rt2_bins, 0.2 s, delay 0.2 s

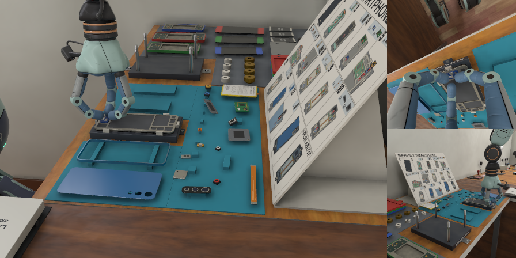R 306 -48 23, 2 -15 -99, 82 57 -7, 13, tips 0 -14 132, 14 8 134, -12 7 133. Base. Camera 559 -768 399, -11 87 -47, 99 12 0

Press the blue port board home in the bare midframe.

0 132 124 128 149 118 129 233 128 128 128 128 128 128 128 128 128 128 128 128
